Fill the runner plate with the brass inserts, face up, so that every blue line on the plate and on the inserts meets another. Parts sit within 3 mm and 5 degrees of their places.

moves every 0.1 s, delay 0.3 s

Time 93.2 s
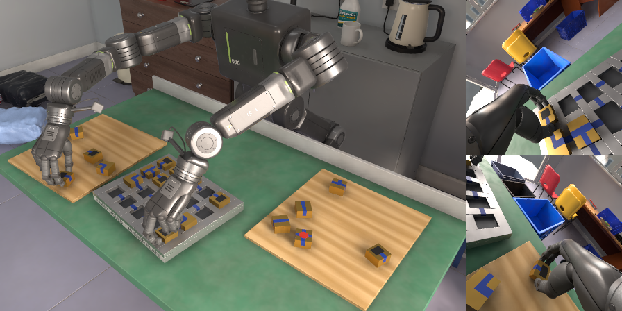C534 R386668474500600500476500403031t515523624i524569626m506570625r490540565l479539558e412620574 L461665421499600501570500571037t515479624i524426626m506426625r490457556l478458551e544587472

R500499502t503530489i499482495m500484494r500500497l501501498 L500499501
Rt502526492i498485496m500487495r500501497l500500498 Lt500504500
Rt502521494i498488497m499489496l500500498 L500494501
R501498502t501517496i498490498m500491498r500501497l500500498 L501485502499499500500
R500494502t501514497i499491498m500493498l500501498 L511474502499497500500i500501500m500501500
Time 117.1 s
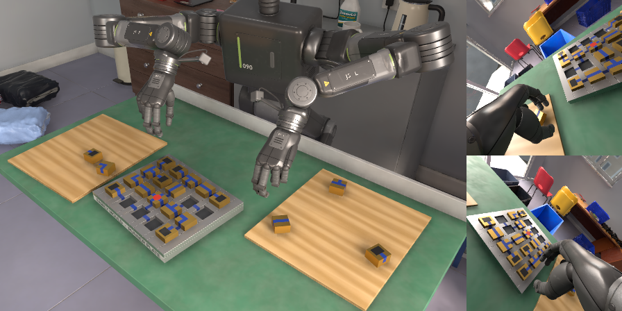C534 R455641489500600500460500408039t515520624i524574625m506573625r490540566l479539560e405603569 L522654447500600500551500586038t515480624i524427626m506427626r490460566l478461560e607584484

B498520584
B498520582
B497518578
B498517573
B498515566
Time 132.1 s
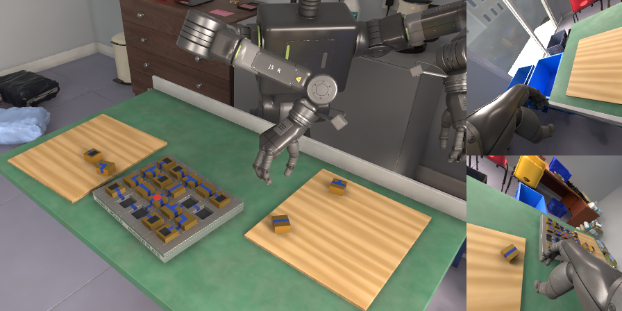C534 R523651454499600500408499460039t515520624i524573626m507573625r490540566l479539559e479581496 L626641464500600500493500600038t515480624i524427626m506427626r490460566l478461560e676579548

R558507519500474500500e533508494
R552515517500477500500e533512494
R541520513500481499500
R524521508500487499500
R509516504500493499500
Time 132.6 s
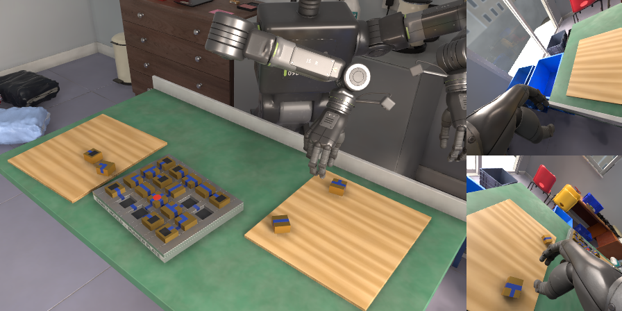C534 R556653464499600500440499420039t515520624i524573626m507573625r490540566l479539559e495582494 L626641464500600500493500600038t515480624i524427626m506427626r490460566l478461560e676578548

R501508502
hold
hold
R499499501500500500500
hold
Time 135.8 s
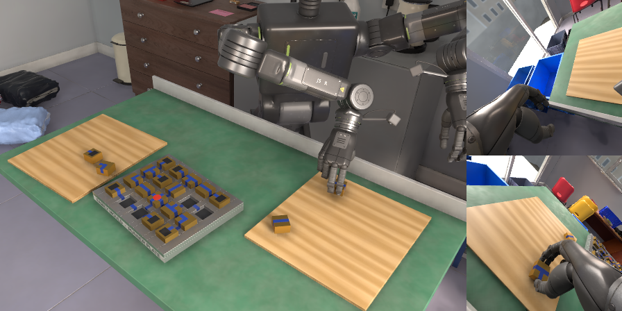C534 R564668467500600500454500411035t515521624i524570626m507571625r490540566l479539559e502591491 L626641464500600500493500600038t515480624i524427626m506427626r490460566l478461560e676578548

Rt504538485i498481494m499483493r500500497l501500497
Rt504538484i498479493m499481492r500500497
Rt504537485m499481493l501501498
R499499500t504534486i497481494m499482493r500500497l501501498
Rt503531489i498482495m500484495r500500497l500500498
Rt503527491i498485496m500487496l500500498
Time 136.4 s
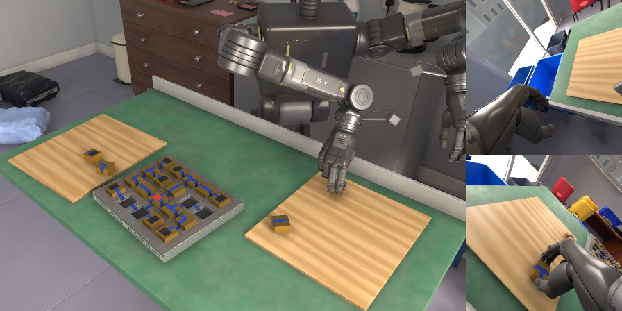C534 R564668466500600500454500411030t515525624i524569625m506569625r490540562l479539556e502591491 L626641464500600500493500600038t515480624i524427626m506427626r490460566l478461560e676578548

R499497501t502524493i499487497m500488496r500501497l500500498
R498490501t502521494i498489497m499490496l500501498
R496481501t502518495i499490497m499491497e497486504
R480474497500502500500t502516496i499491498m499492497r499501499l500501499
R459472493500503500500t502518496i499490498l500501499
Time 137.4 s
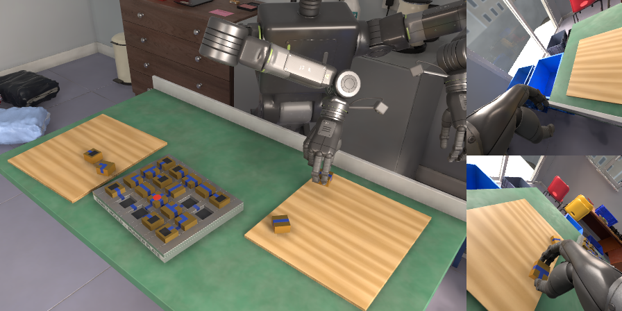C534 R551658464500600500451500413031t515523624i524569625m506569625r490542557l478542551e488584494 L626641464500600500493500600038t515480624i524427626m506427626r490460566l478461560e676578548

R431498487500506500500t503526492i498486496m500488496e448505524
R432498487500505500500t503524493i499487497m500489496e451506527
R432499487500505500500t502523493i499488497e455509528
R431498487500506501500t502522494i499489497m499490496e459510529
R432498487500506501500t502521494e463511529
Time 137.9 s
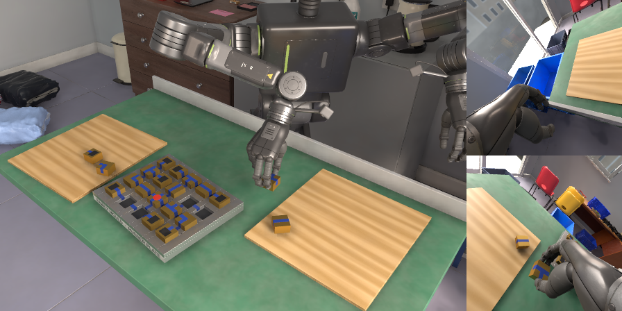C534 R516656456500600500443500418031t515524624i523569625m506569625r490543556l478542551e459584503 L626641464500600500493500600038t515480624i524427626m506427626r490460566l478461560e676578548

R432497487499506500500t502520495i499490497m499491497e466512530
R433498487499505500500e471516527
R432499487500505500500e474521525
R433498486500505500500t502522494i498489497e479519522
R436499488499504501500e484514519
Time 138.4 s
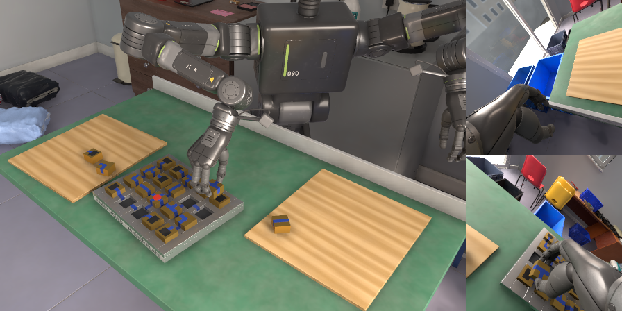C534 R482656449500600500436501423031t515523624i524569625m506569625r490543556l478542551e438589518 L626640464500600500493500600038t515480624i524427626m506427626r490460566l478461560e676578548

R444499489499503501500t502524493i498488497m500490496e489508515
R458502493499503501500t502525493m500489496
R474504495t502526492i499487497
R489504498500501500500
hold
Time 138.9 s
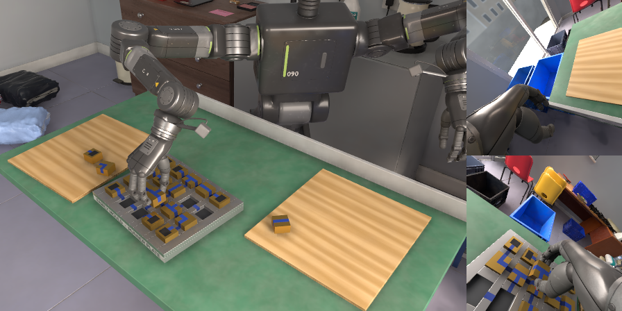C534 R452657443500600500431500428031t515523624i523569625m506569625r490543556l478542551e428597529 L626640464500600500493500600038t515480624i524427626m506427626r490460566l478461560e676579548

Rt502524493i499488497
hold
Rt502522494i499489497m499490497
Rt502521494m499491497
Ri498490497
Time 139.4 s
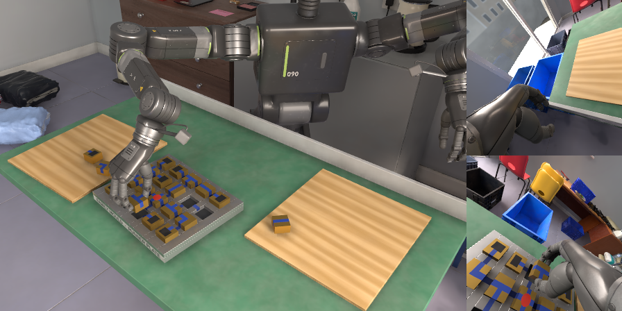C534 R442659440501600501429501430031t514524624i524569626m507569625r490543556l478542551e427599530 L626640464500600500493500600038t515480624i524427626m506427626r490460566l478461560e676579548

R502497501t502520495
hold
R502497501t502522494i499489497
Rt502523493i499488497m500490496
hold
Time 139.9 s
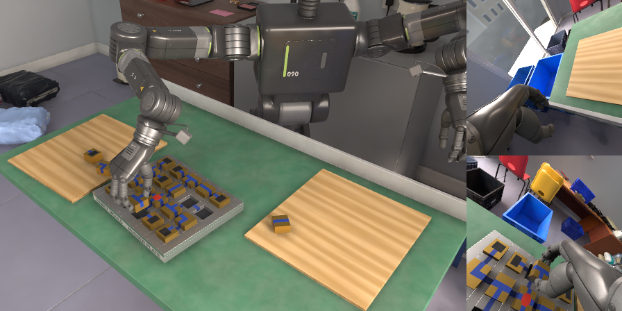C534 R442659440500600500429501430031t514523624i524569625m506569625r490543556l478542551e427599530 L626640464500600500493500600038t515480624i524427626m506427626r490460566l478461560e676579548

hold
R501502501t503524493m499489496
R501507501
R500509501
R500507500
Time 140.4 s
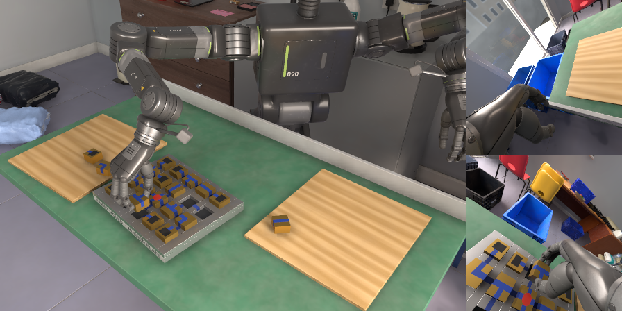C534 R442658440500600500429501430031t514524624i524569625m507569625r490543556l478542551e427599530 L626640464500600500493500600038t515480624i524427626m506427626r490460566l478461560e676579548

R500505500
R501504501
R501504501
R501505501
R501505501500501500500
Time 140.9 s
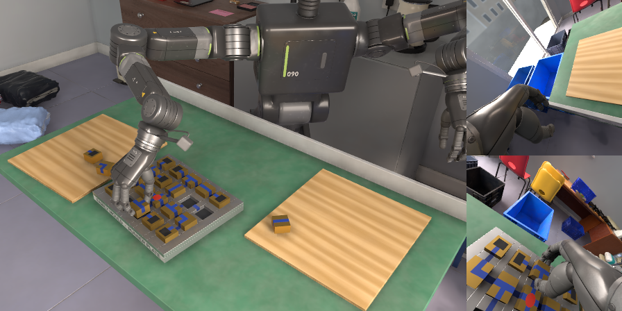C534 R442663440500600500429501430031t515524624i524569625m506569625r490543556l478542551e427600529 L626640464500600500493500600038t515480624i524427626m506427626r490460566l478461560e676579548

hold
hold
hold
Rt501513497i499494498m500494498
Rt499500500i500499500m500499500
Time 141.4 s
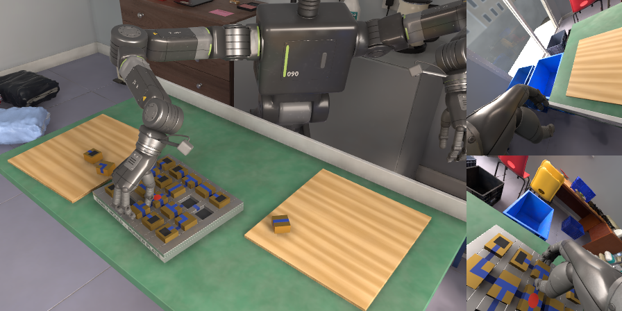C534 R442665440500600500428500430031t514523624i524569625m506569625r490543556l478542551e427601529 L626641464500600500493500600038t515480624i524427626m506427626r490460566l478461560e676579548

Rt500499500i500501500m500501500
Rt500498500i500502500m500502500
Rt500498500i500503500m500502500
Ri500503500m500503500
Rt500498500
Ri500502500
R500499500t501497500
hold
R499499500i500501500
R500498501
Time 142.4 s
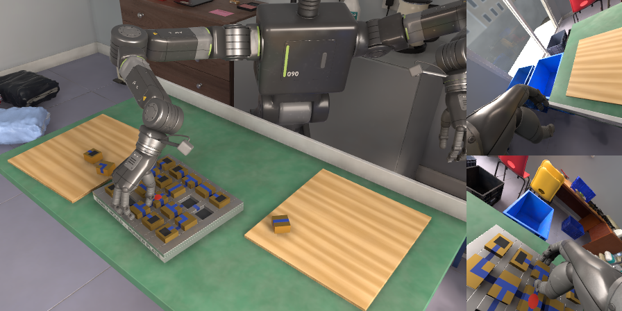C534 R442665440500600500428500430037t514521624i524572625m506573625r490543556l478542551e427601529 L626641464500600500493500600038t515480624i524427626m506427626r490460566l478461560e676579548

R500493501t501498500
R500485501500499500500
R495477509499497500500t500499500m500499500
R486471523500493500500t500501500r500498503l500499501e485501531
R476473537500490500500t500502500r500497504l501498505e478509548
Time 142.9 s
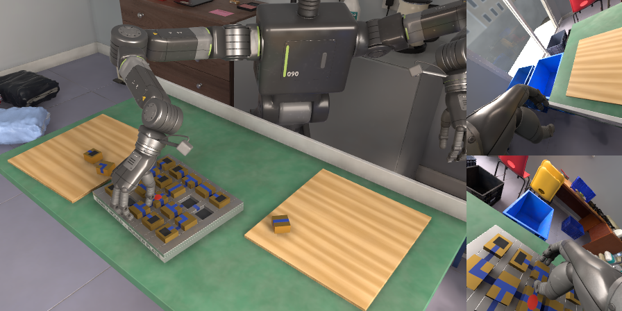C534 R442665440500600500428500430040t515519624i524574625m506573625r490543556l478542551e427601529 L626641464500600500493500600038t515480624i524427626m506427626r490460566l478461560e676579548

R470482545500487500500m500501500r500498506l500499504
R467492550500486500500m500501500l500499503
R467497550500485500500r500500503l500500502
R467500551500485500500r500500502
R467502551500485500500r500500502l500500502
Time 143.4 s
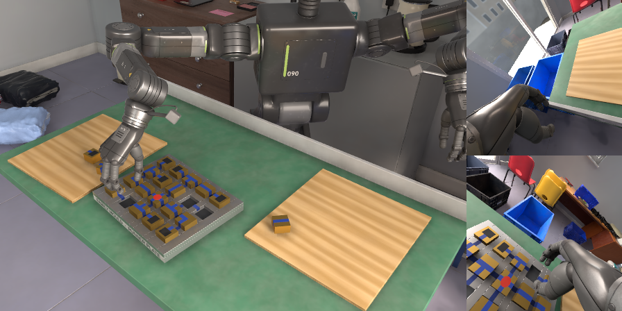C534 R434653453500600500438500421039t515519624i524574625m506573625r490540560l479540555e419604546 L626640464500600500493500600038t515480624i524427626m506427626r490460566l478461560e676579548

R468506549501487500500r500500502e506541549
R473512542501489500500r500500502l500500502e509535541
R480517531500491500500r500500502
R489518518500494501500
R496513506
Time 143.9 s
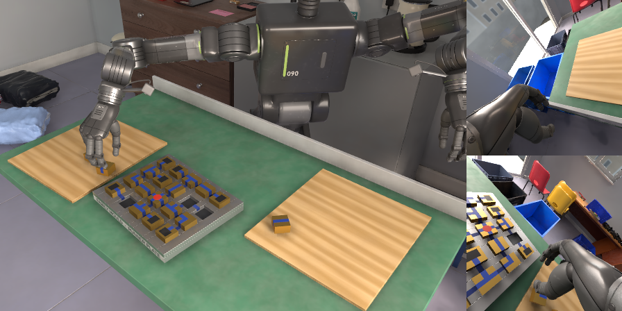C534 R418654475500600499458499409039t515520624i524574625m506574625r490540564l478540557e416625576 L626640464500600500493500600038t515480624i524427626m506427626r490460566l478461560e676579548

R500505501501499500500l501499501
hold
hold
R501499500
hold
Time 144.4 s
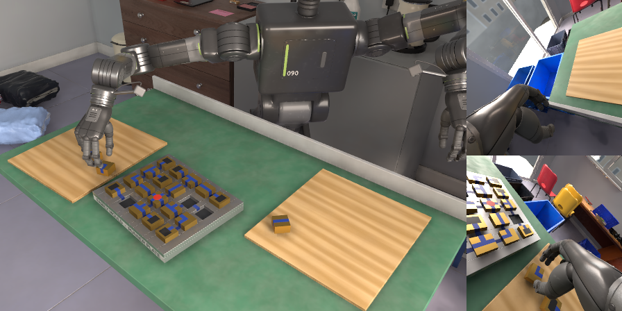C534 R411661486500600500468500405039t515520624i524574625m506574625r490540566l478540559e419632585 L626640465500600500493500600038t515480624i524427626m506427626r490460566l478461560e676578548

hold
R501499500
hold
R501499500
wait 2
R501503500t500497500i500503500m500503500
R501506501500501500500
R500509501
R501509501
R501509501
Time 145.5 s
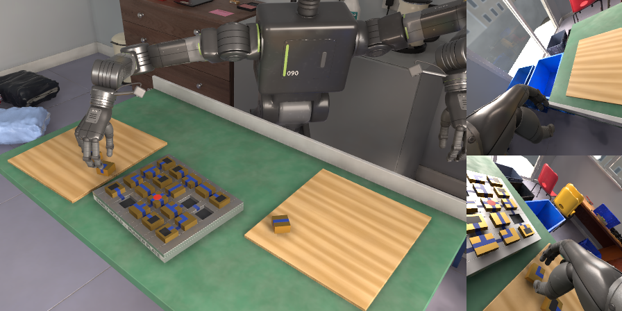C534 R411662486500600500468500405042t515519624i524575625m506575625r490540566l479539560e419632585 L626640464500600500493500600038t515480624i524427626m506427626r490460566l478461560e676578548

R501507501
R500504500
R500502500
R501501500
hold
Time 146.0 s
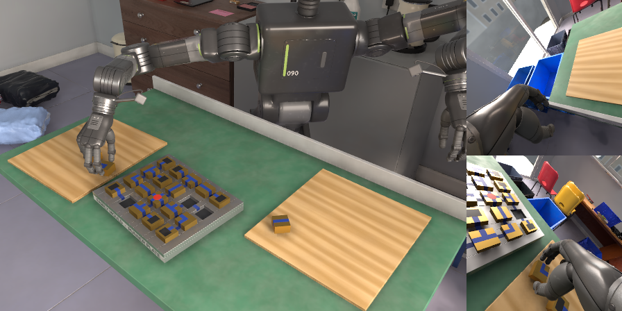C534 R411667486500600500468501405045t515517624i524577625m506576625r490540566l479539560e419632586 L626640464500600500493500600038t515480624i524427626m506427626r490460566l478461560e676578548

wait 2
Rt500505500i500495500m500495500
hold
Rt500505500m500495500
Rt500504500i500496500m500495500
Rt500504500i500496500m500496500
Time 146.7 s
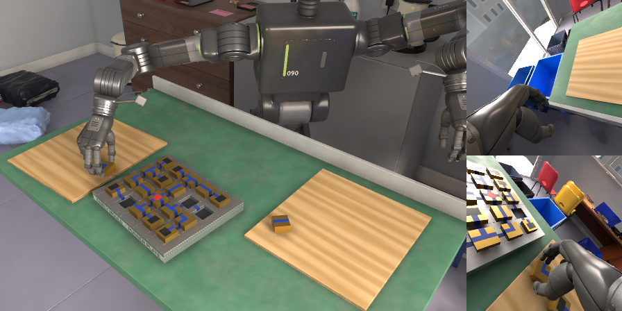C534 R411668486500600500467500405044t515518624i524576625m506576625r490540566l479539560e419632587 L626640464500600500493500600038t515480624i524427626m506427626r490460566l478461560e676578548

Rt500506499i500497500m500497499
Rt502521494i499491497m500491496r500500497l500500498
Rt503535487i498484495m499484493
Rt504538484i498482494m499482492l501500497
R501499500t504538484i498480494m499480492r500500497l501501497
hold
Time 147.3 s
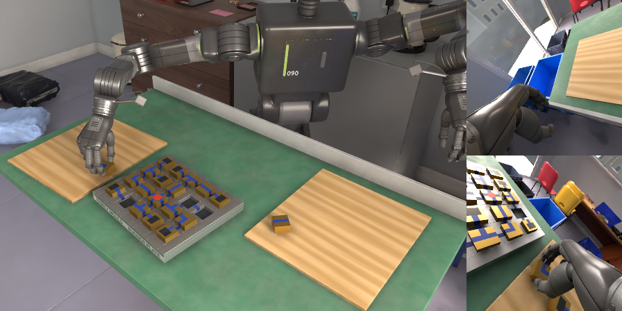C534 R411668486500600500467501405031t515524624i524570625m506570625r490540565l479539559e419632586 L626640464500600500493500600038t515480624i524427626m506427626r490460566l478461560e676578548

Rt504537485r500500497l500500498
Rt503534487i497482495m500482493r500500497l500500498
R501498500t503530489i497484495m500484494l500500498
R501492500t502527491i498486496m500486495r500501497l500501498
R501484500500499500500t502524493i499487497m499487496l500501498e500502498
R511476494499493501500t502522493i499488497m499488496
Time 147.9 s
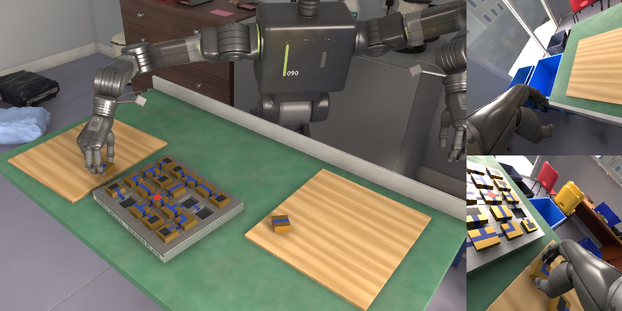C534 R411668486500600500467500405030t515525624i524570625m506570625r490540560l479539555e419632587 L626640465500600500493500600038t515480624i524427626m506427626r490460566l478461560e676578548

R528471484499485500500t502521494i499489497r499501498l500501498
R542474475500478500500t502520495i499490498m500489497
R549482470500475500500t502522493i499488497m500488496l500501499
R550491470500474500500t502525492i498487497m500487496r500502499e494479468
R549496471500474500500i498488497e496480466
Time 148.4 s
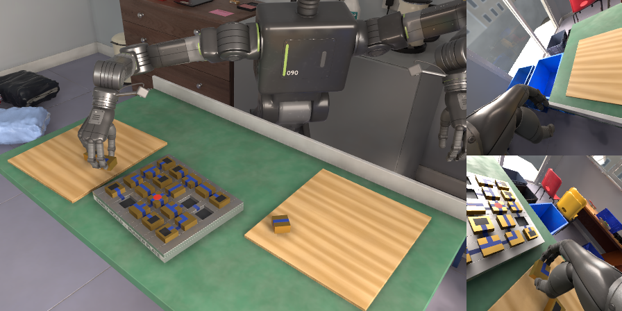C534 R415661483500600500477500403031t515524624i524570625m506570625r490541557l479541552e418631583 L626640465500600500493500600038t515480624i524427626m506427626r490460566l478461560e676578548

R548496472500473500500t502526492i498487497m499487495e497475466
R547497472499473500500t502527492
R548497472499473499500
R550499471500474499500t502526492
R549498471500475499500t502524493i499488497m500488496
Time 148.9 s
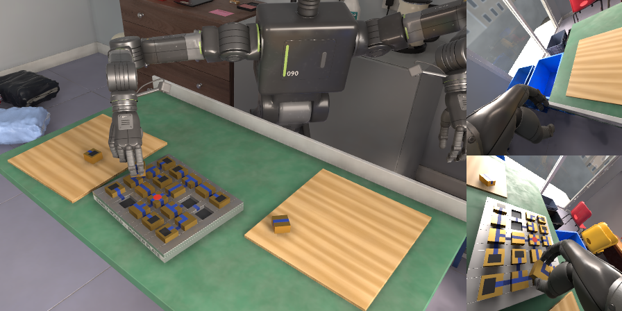C534 R439656469500600501522501402031t515524624i523569625m506569625r490543556l478542551e416619567 L626641464500600500493500600038t515480624i524427626m506427626r490460566l478461560e676579548

R547499471499477500500t502522493i499489497m500489496
R539501477499482500500t501522494
R527504485499488499500t501521494i499490497m500490496
R513504493499494499500t501520494
R504502498
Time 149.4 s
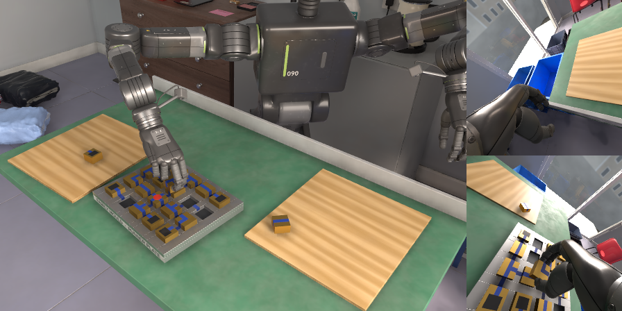C534 R463656454500600501562501421031t515524624i524569625m506569625r490543556l478542551e420603544 L626641464500600500493500600038t515480624i524427626m506427626r490460566l478461560e676578548

Rt502522493i498489497m499489496
Rt502527491i498487496m499487495
Rt503530490i498486496m499485494
Rt503531489i499485496
hold
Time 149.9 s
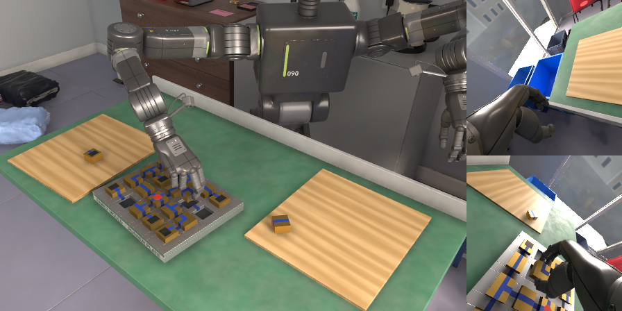C534 R471659449500600500570500429031t515524624i524569625m507569625r490543556l478542551e423601536 L626640464500600500493500600038t515480624i524427626m506427626r490460566l478461560e676579548

R500497502t503530490
Rt502529490i498486496
R500497502t502527491m499486495
Rt502526492i498488497m499487496
Rt502524493m499488496
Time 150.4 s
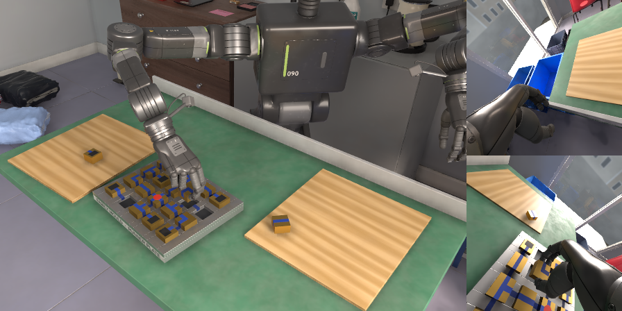C534 R471659449500600500570500429030t515524624i524569625m506569625r490543556l478542551e423601536 L626640464500600500493500600038t515480624i524427626m506427626r490460566l478461560e676579548

Rm500488496
R501499501t502522493i499489497m500489496
R501502501500499500500t502522494
R501506500
R500508500500499500500t502523493i499488497m500488496
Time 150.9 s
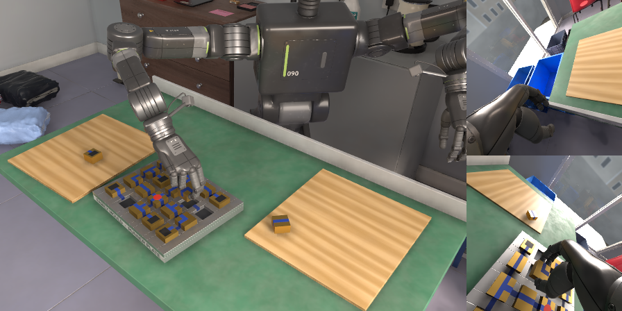C534 R471658450500600500570500429031t515524624i524569625m506569625r490543556l478542551e423601537 L626640464500600500493500600038t515480624i524427626m506427626r490460566l478461560e676579548

R500507500
R501506501
R501505501t502526492i498488497m499487495
R501505501
R501505501
